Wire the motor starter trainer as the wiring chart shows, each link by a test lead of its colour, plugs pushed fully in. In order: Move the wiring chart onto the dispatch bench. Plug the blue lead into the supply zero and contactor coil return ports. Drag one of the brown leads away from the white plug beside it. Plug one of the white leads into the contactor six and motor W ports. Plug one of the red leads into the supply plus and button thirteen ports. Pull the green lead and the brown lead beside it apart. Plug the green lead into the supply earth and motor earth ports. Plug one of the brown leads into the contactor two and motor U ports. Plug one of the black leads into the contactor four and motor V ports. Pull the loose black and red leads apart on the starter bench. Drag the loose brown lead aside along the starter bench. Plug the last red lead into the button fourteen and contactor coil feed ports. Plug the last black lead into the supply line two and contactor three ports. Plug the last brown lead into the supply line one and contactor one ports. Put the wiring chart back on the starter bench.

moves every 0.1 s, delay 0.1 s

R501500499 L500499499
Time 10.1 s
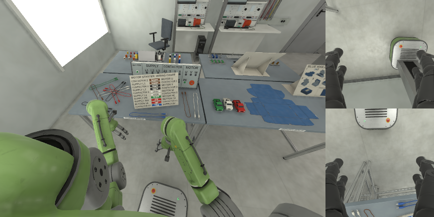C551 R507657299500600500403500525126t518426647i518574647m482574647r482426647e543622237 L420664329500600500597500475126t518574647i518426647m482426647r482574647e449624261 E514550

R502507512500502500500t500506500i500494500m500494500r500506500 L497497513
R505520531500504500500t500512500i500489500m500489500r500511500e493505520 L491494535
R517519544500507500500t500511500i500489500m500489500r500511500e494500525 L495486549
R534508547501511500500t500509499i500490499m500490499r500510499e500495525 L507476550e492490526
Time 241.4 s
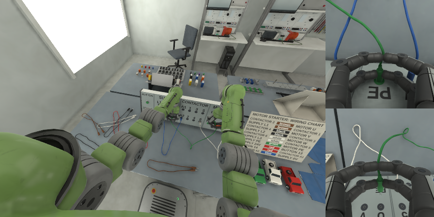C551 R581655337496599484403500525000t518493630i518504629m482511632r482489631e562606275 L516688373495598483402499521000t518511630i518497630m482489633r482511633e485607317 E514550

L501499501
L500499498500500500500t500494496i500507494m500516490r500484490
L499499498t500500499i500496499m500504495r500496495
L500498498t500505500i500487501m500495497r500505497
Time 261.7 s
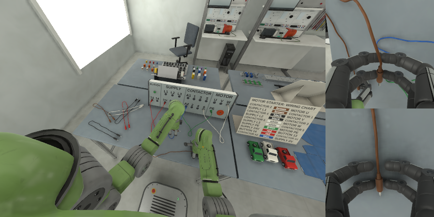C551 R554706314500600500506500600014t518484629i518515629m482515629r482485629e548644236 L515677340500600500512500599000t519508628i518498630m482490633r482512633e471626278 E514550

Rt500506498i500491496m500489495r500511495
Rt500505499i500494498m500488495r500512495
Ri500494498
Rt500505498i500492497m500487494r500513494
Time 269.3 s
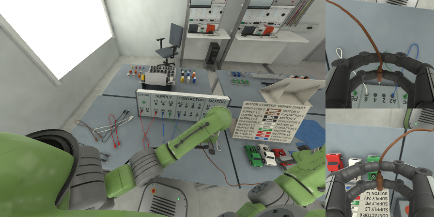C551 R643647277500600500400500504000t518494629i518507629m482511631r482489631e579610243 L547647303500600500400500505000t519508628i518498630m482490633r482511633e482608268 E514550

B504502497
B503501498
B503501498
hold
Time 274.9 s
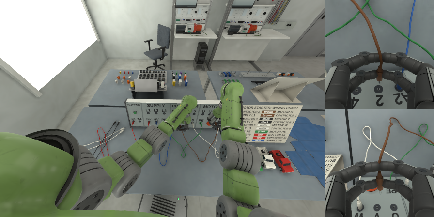C551 R581653336499598479400500503000t518494628i518506630m482511631r482489631e560601274 L530683346490598483401491505000t519509629i518498630m482489633r482511633e488616296 E514550

hold
hold
hold
L500502503506500500500
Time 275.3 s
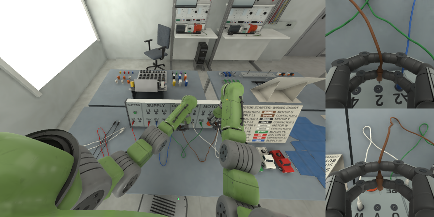C551 R581653336499598479400500503000t518494628i518506630m482511631r482489631e561601274 L530683346490598483401491505000t519509629i518498630m482489633r482511633e488616296 E514550

L501505508511499500500
L501506508510499500500
L500505507507500500500
L499506506
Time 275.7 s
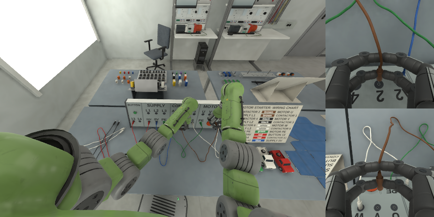C551 R581653336499598479400500503000t518494628i518506630m482511631r482489631e561601274 L531685350490599494401490503000t519509629i518498630m482489633r482511633e487619294 E514550

L499505505
L499503506
L499502507
L499502507
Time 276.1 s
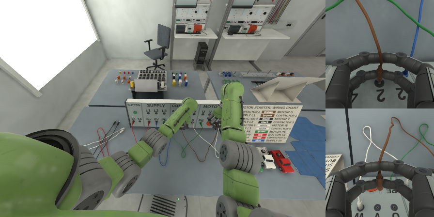C551 R581653336499598479400500503000t518494628i518506630m482511631r482489631e561601274 L531687353490599496401490504000t519509629i518498630m482490633r482511633e488620295 E514550

L499502508
L499502509
L499502509
L499501507
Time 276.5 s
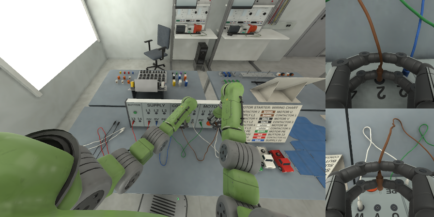C551 R581653336499598480400500503000t518494628i518506630m482511631r482489631e561601276 L531688356490599496401490504000t519509629i518498630m482490633r482511633e489619298 E514550

hold
hold
L499500502r500478487
L499499499500500500500t500498498i500506494m500515490r500484490
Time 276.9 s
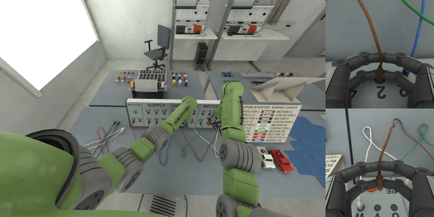C551 R581653337499598480400500503000t518494628i518506630m482511631r482489631e561601276 L531688357490599497401490504000t519509629i518498630m482490633r482511633e489618300 E514550

Lt500504501i500494499m500503495r500496495
L499498499t500508502i500485501m500494497r500505497
L499493499i500484501m500493498r500506498
R498499499 L500485499t499505501i500486501m500493499r500506499
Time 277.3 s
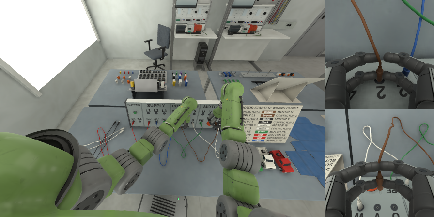C551 R581653336499598479400500503000t518494628i518506630m482511631r482489631e561601274 L531687355490599497401490504009t519515630i518489630m482487630r482514630e489619297 E514550

R492501503 L499478496i500495500m500496500r500503500
R485504510 L499471493m500499500
R478510520 L498464488i500502500
R476515529 L497459484
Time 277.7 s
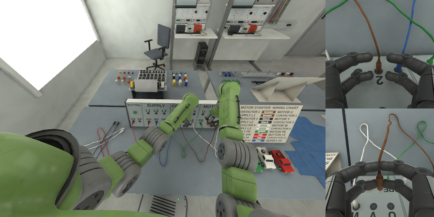C551 R577655339499598479400500503000t518494628i518506630m482511631r482489631e560602276 L531677354490599497401490504021t518518630i518481630m482482630r482518630e488617296 E514550

R482517531500500500500t500506497 L491458479497500500500
R491516526 L484459475494500501500
R497509515 L476463470490500501500
R499502504 L472468468488500501500
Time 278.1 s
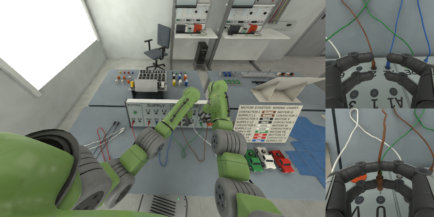C551 R572662350499597477400500503000t518495628i518506630m482511631r482489631e558605287 L527660344491599493401491504019t518518630i518483630m482482630r482518630e485611290 E514550

L479480477491500501500
hold
hold
hold
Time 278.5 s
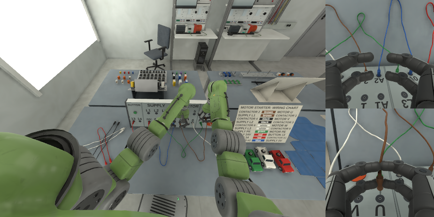C551 R572662351499598479400500503000t518495628i518506630m482511631r482489631e559605289 L520654338490598484401491505019t518518630i518483630m482482630r482518630e480603287 E514550

hold
hold
hold
L499499497
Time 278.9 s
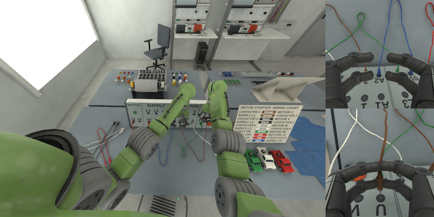C551 R572662351499598479400500503000t518495628i518506630m482511631r482489631e558605288 L520654337490598483401490505019t518518630i518483630m482482630r482518630e479602287 E514550

R499499498
hold
hold
hold
